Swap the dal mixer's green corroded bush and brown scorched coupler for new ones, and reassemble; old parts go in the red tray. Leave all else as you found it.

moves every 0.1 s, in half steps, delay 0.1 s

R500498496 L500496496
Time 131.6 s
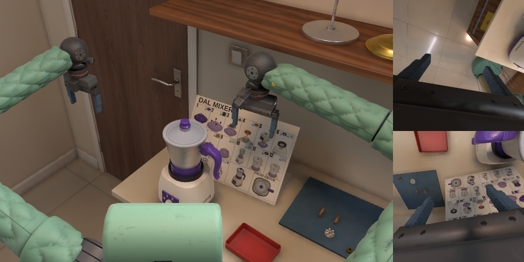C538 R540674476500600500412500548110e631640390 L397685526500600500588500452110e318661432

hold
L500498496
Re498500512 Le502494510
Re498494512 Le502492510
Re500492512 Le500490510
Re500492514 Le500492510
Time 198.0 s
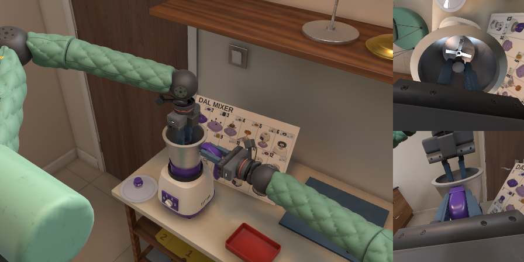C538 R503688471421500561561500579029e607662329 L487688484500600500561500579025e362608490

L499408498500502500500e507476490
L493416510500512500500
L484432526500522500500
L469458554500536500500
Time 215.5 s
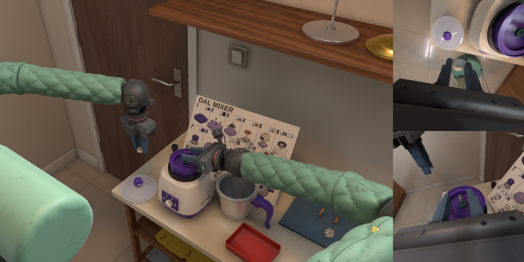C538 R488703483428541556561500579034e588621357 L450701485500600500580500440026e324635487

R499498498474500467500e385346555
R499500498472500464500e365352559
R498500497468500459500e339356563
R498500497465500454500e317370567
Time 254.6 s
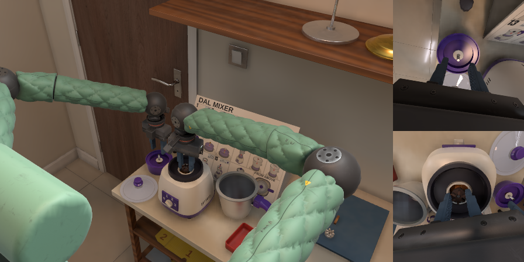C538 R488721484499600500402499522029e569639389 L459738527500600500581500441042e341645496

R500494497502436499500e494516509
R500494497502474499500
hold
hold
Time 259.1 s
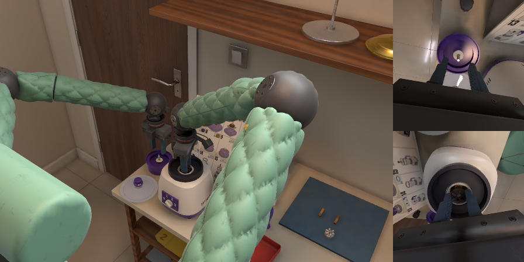C538 R488721484500600500476500403029e540595390 L459738527500600500581500441042e341645496

R499496496500394500500
R500496497500390500500
R500496497500390500500
R500496497501392502500e534560510
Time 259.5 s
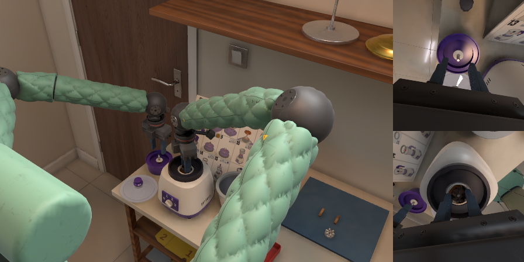C538 R487721484500600500549500413029e550605390 L459738527500600500581500441042e341645496

R500496497501390502500
R499496496502390499500
R500496497500390500500
R500496497500394500500
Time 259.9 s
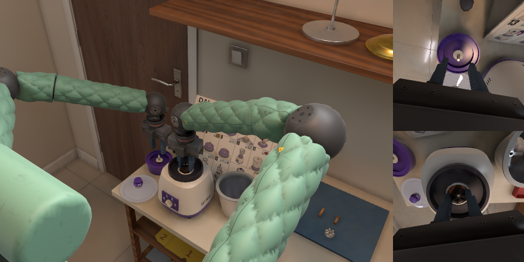C538 R487721484501600500597500475029e557614389 L459738527500600500581500441042e341645496

R500496497501392502500e518554512
R499496496500392500500
R499496496500392500500
R499496496500392500500
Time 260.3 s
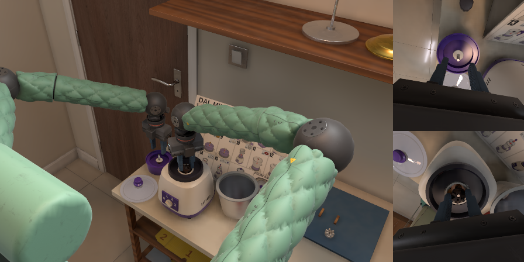C538 R488721484501600500586500552029e562622389 L459738527500600500581500441042e341645496

R500496497500394500500e510546510
R499496496500392500500
R499496496500390500500
R499496496500392500500e504540509
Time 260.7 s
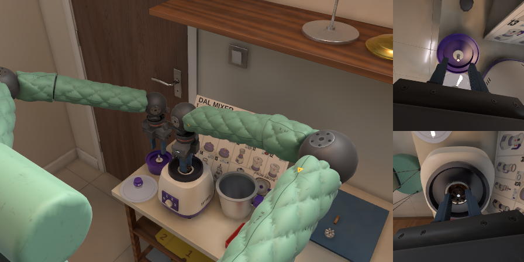C538 R488721484500600500524500597029e565629389 L459738527500600500581500441042e341645496

R500496497500390500500
R499494496500390500500
R499494496500390500500e503538510
R499494496500390500500
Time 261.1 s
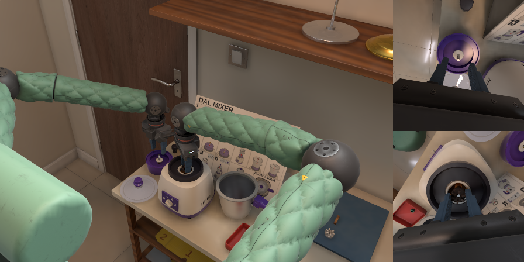C538 R488720484500600500447500585029e567634389 L459738527500600500581500441042e341645496

R499494496500390500500
R500494497500392500500e498534511
R500494497500392500500
R499494496500400500500
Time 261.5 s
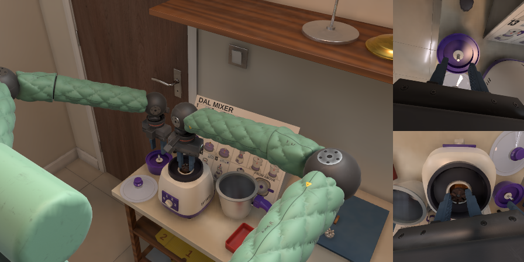C538 R487720484500600500401500512029e569639389 L459738527500600500581500441042e341645496

R499494496502434499500
hold
R500496497500496500500
hold
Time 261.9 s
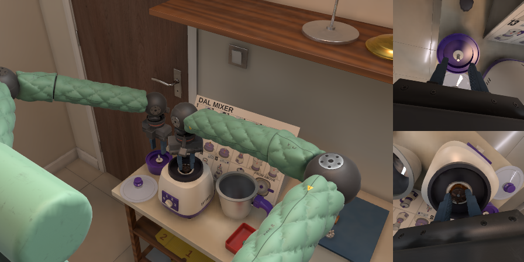C538 R487720484500600500401500483029e569641389 L459738527500600500581500441042e341645496

hold
R500496497500500500517
hold
hold
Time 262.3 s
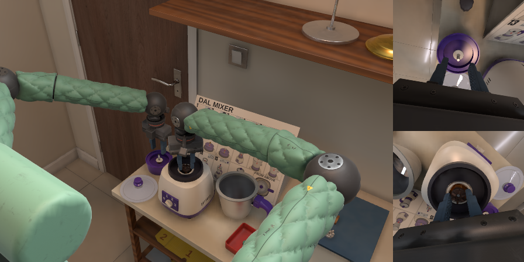C538 R487720484500600500401500483046e569641389 L459738527500600500581500441042e341645496

R499496496
R499496496500508500500e490502510
R500496497500546500500e490494507
R500496497500588500500
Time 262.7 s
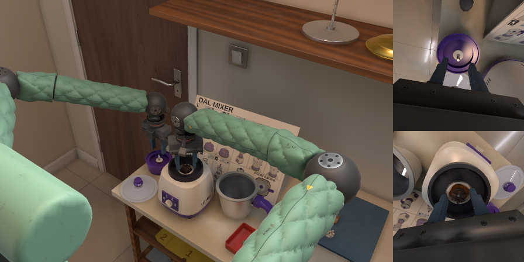C538 R488720484500600500400500496046e569639389 L459738527500600500581500441042e341645496

R500498497500610500500
R500498497500612500500
R500496497500612500500e485488510
R499496496500612500500
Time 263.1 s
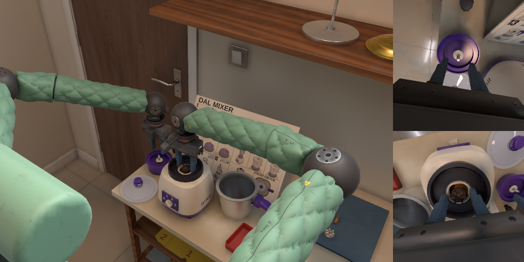C538 R487720484500600500428500570046e567635389 L459738527500600500581500441042e341645496

R500496497502614499500
R500496497502616499500e484484509
R500496497501612502500
R499496496501612502500e483482510
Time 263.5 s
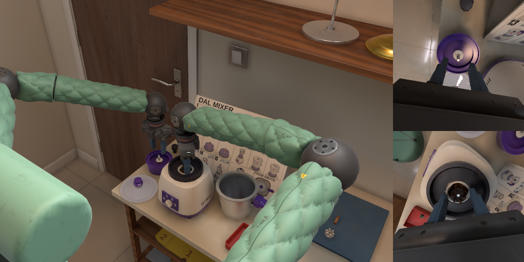C538 R487720484500600500503500600046e565630389 L459738527500600500581500441042e341645496

R499496496500614500500
R499496496500614500500
R500498497500614500500e478482511
R500496497500614500500
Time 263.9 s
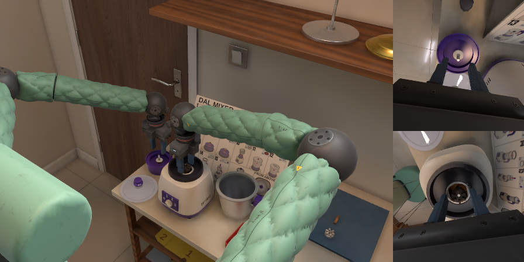C538 R487720484500600500575500566046e562623389 L459738527500600500581500441042e341645496

R500496497500614500500e474476511
R500496497501614502500
R500496497500612500500
R499496496500614500500e468472513
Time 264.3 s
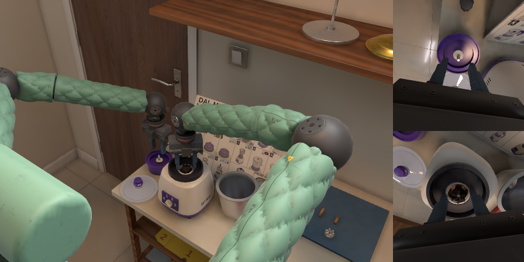C538 R487720484500600500599500489046e558615389 L459738527500600500581500441042e341645496

R500496497500614500500
R500496497500612500500
R499498496500614500500
R500496497500614500500e454468515
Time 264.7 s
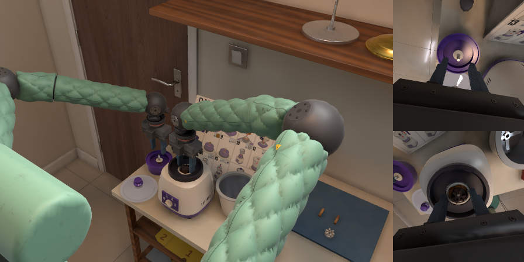C538 R487720484500600500559500419046e551606390 L459738527500600500581500441042e341645496

R500496497500614500500
R500496497500610500500
R499496496500590500500
R500496497500564500500
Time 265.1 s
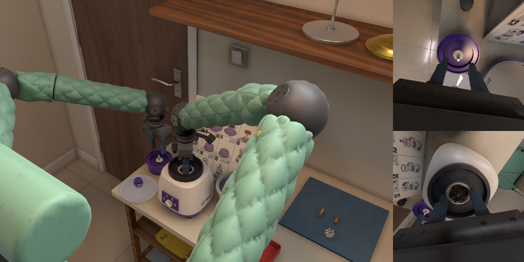C538 R487720484500600500486500401046e541596390 L459738527500600500581500441042e341645496

R500496497500534500500
R502498496500512500500
hold
R500496497500500500460
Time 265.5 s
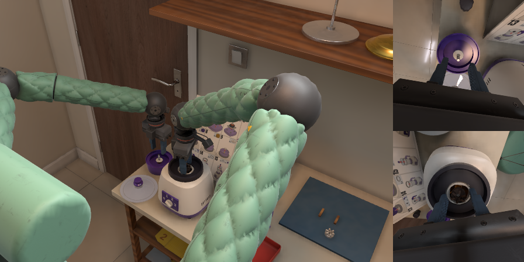C538 R488720484500600500471500404046e539594390 L459738527500600500581500441042e341645496

R499496496500500500460
R499496496500500500460
R499498496500500500490
R499498496500492500490
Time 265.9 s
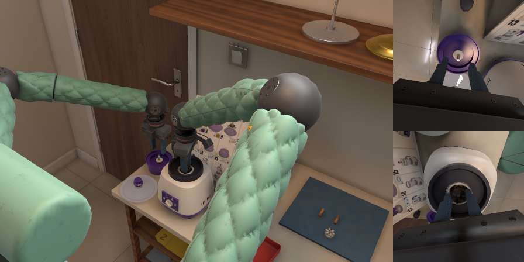C538 R488720484500600500471500404029e539594390 L459738527500600500581500441042e341645496

R499496496500456500490
R499496496500416500500
R500496497500396500500 L500496497
R500496497500392500500
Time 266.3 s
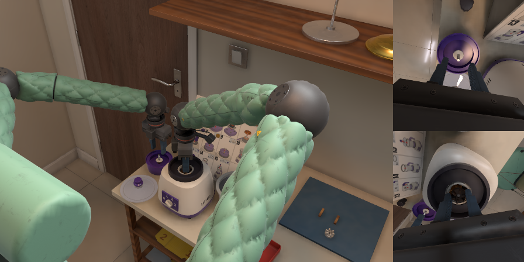C538 R487720484500600500521500402029e546600390 L459738527500600500581500441042e341645496

R500496497500392500500
R500496497500390500500e534562510
R500496497500392500500
R500496497501392502500
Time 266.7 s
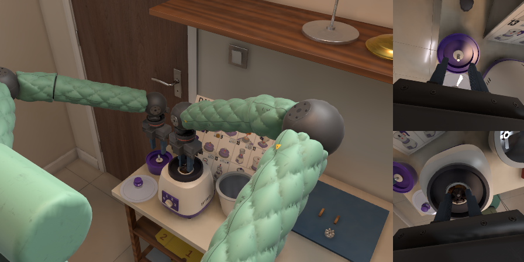C538 R487720484500600500585500447029e554610389 L459738527500600500581500441042e341645496

R500496497500390500500e524558510
R500496497502390499500
R500496497500392500500
R500496497500390500500e515552511
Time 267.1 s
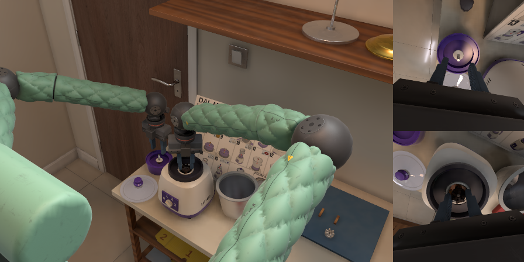C538 R487720484500600500597500524029e560619389 L459738527500600500581500441042e341645496

R499496496500392500500
R499496496500392500500
R500496497500390500500e510548510
R500496497500392500500
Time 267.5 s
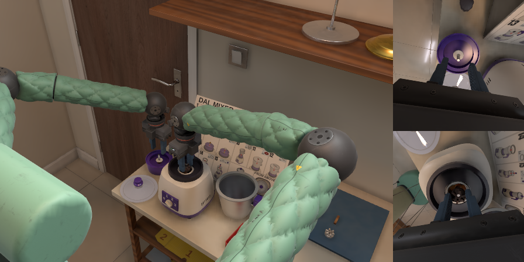C538 R487720484500600500551500586029e564626389 L459738527500600500581500441042e341645496

R500496497500392500500e506538508
R500496497500392500500
R500496497500392500500
R500496497500392500500e503540510
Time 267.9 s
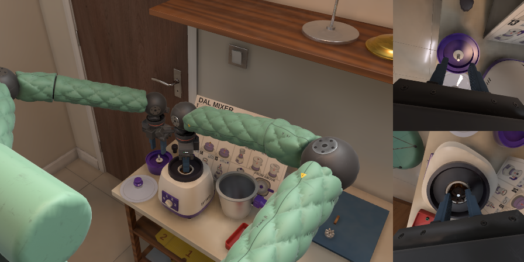C538 R487720484500600500475500597029e566632389 L459738527500600500581500441042e341645496

R500496497500390500500
R500496497500390500500e501534509
R500496497500392500500
R500496497500390500500
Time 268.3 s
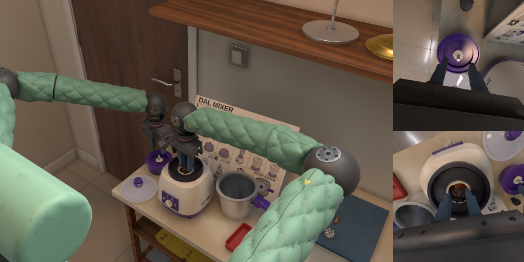C538 R487720484500600500413500550029e568637389 L459738527500600500581500441042e341645496

R500496497500390500500e499530508
R500496497500398500500
R500496497502436499500
R500496497500476500500
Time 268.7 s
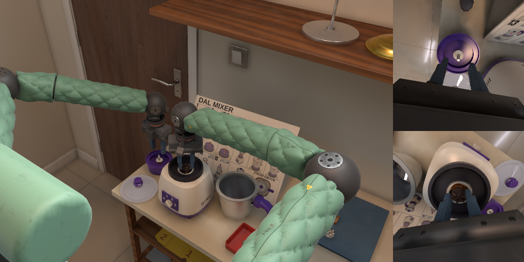C538 R487720484500600500401500485029e569641389 L459738527500600500581500441042e341645496

R500496497500496500500
hold
R500496497500500500517
hold
hold
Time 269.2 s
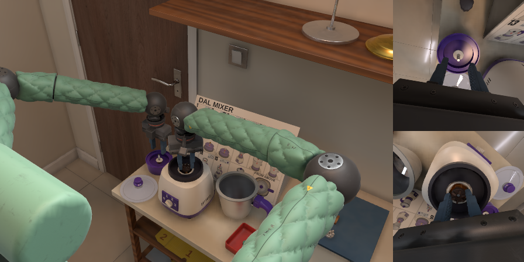C538 R488720484500600500401500483043e569641389 L459738527500600500581500441042e341645496

hold
R499498496502508499500
R499498496500546500500
R499496496501588502500e490492507
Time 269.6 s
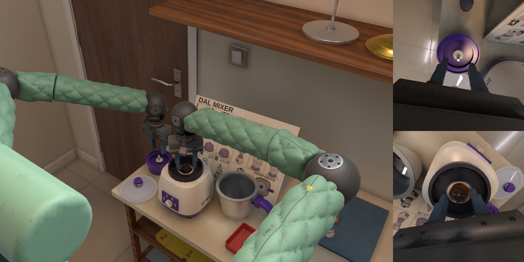C538 R488720484500600500401500489046e569640389 L459738527500600500581500441042e341645496

R500496497501608502500
R500496497500612500500
R500496497500614500500
R500496497500614500500e485486510
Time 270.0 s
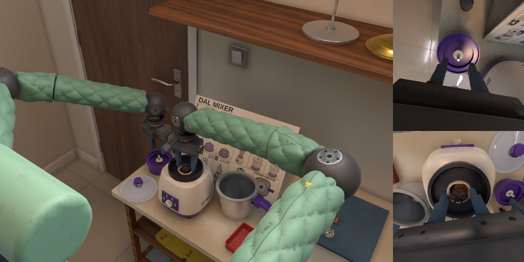C538 R488720484500600500421500561046e568636389 L459738527500600500581500441042e341645496

R500496497500614500500
R500496497500612500500
R499496496501612502500e484486509
R500498497501612502500
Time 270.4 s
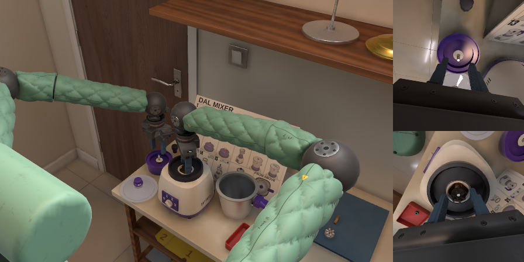C538 R487720484500600500492500600046e566630389 L459738527500600500581500441042e341645496

R500496497500614500500
R499496496500612500500e479480512
R499496496500614500500
R500496497500612500500
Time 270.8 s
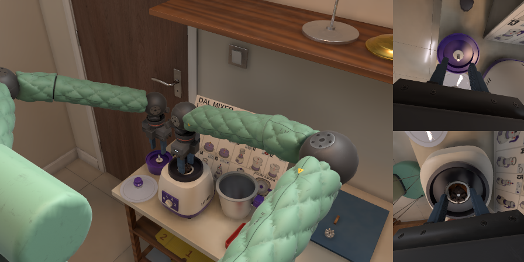C538 R488720484500600500568500573046e563623389 L459738527500600500581500441042e341645496

R500498497500614500500e474478511
R500496497500612500500
R500496497500612500500
R500496497500614500500
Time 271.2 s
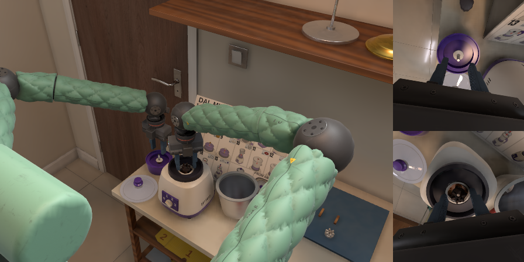C538 R488720484500600500600500499046e558616389 L459738527500600500581500441042e341645496

R499496496500612500500e466472514
R500496497500610500500
R500496497500614500500
R499498496500612500500
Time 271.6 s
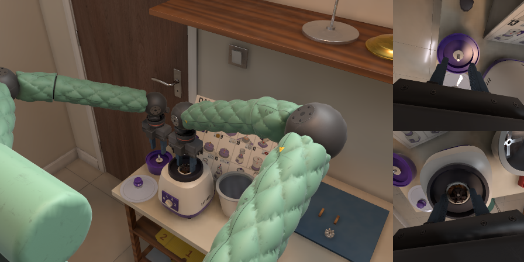C538 R488720484500600500567500426046e552607389 L459738527500600500581500441042e341645496

R500496497500614500500e452466515
R500496497500608500500
R500496497500588500500
R499496496500566500500
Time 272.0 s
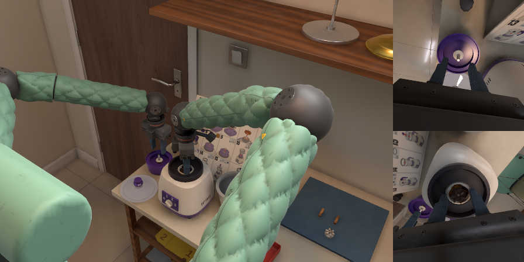C538 R488720484500600500493500400046e542597390 L459738527500600500581500441042e341645496

R500496497500536500500
hold
hold
R502498496500498500460
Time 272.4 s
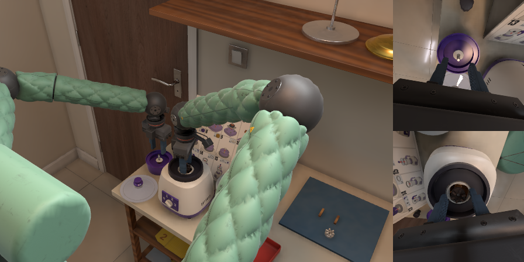C538 R487720484500600500471500404046e540595390 L459738527500600500581500441042e341645496

R499496496502500499460
R499496496502500499460
hold
hold
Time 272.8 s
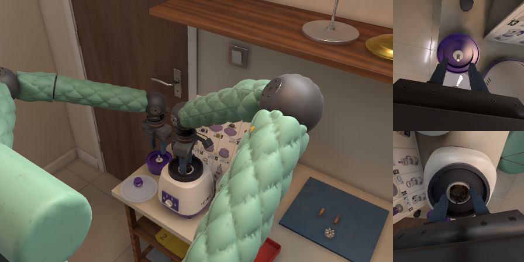C538 R487720484500600500471500404046e540594390 L459738527500600500581500441042e341645496

hold
R500498497500500500460
R500498497500500500490
R500498497500492500490
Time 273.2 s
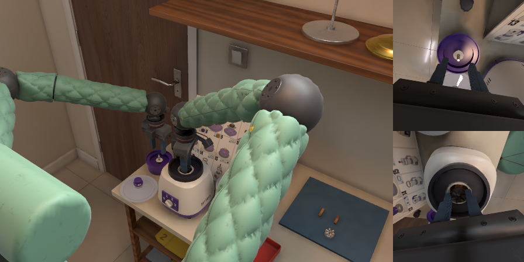C538 R487720484500600500471500404029e540594390 L459738527500600500581500441042e341645496

R500498497500456500490
R500498497500416500500
R500498497500396500500
R500498497500392500500
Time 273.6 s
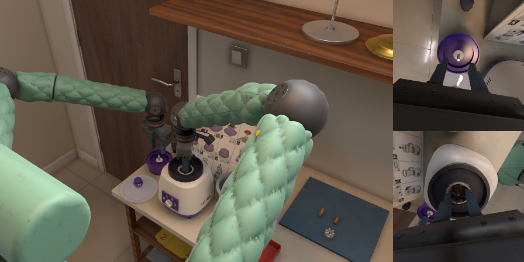C538 R487720484500600500511500401029e547601390 L459738527500600500581500441042e341645496

R500498497500390500500
R500498497500390500500
R500496497500392500500e527558510
R500496497500392500500
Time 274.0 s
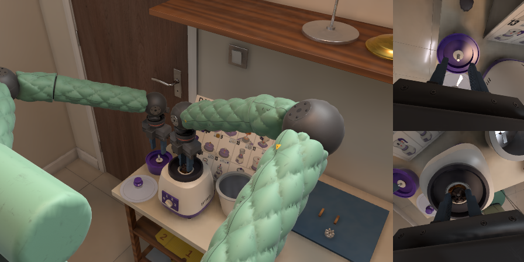C538 R487720484500600500579500438029e555611389 L459738527500600500581500441042e341645496

R500496497500390500500
R500496497500392500500
R500496497502390499500e515550511
R500496497502392499500
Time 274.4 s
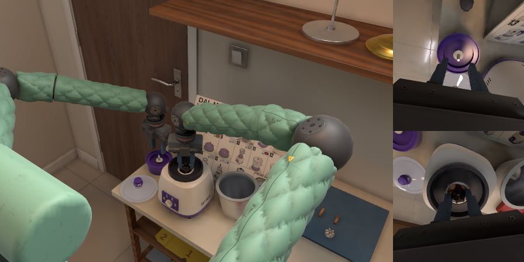C538 R488720484500600500599500514029e561620389 L459738527500600500581500441042e341645496

R500496497502390499500
R500496497500392500500e510546510
R500496497502394499500
R499496496502392499500
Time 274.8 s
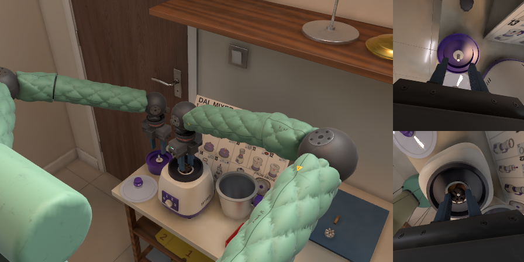C538 R488720484500600500560500580029e564626389 L459738527500600500581500441042e341645496

R500496497502390499500e504544512
R500496497500390500500
R499496496500390500500e501538512
R499496496503392500500
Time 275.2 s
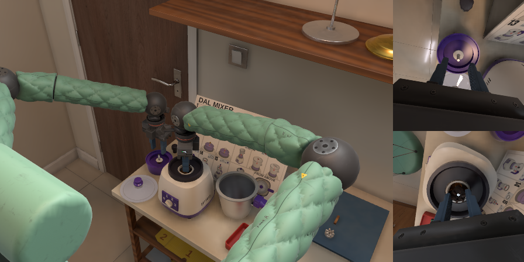C538 R488720484500600500475501597029e566633389 L459738527500600500581500441042e341645496

R499496496501390502500
R500496497500390500500e500534510
R500496497500392500500
R499496496501390502500
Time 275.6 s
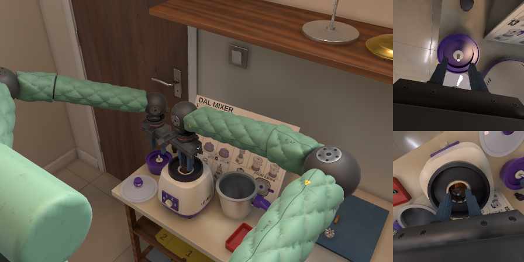C538 R487720484500600500419501558029e568637389 L459738527500600500581500441042e341645496

R499496496501390502500e500532507
R500496497500396500500
R499496496500436500500
hold
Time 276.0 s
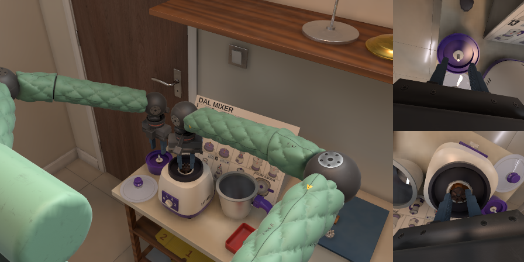C538 R487720484500600500401500487029e569641389 L459738527500600500581500441042e341645496

hold
hold
R500496497500500500517
hold
hold
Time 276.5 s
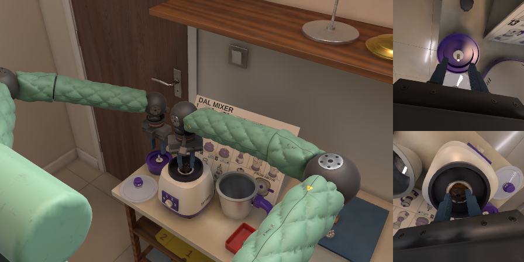C538 R487720484500600500402500483033e569641389 L459738527500600500581500441042e341645496

hold
R499498496
hold
R500498497501524502500
R500496497501568502500
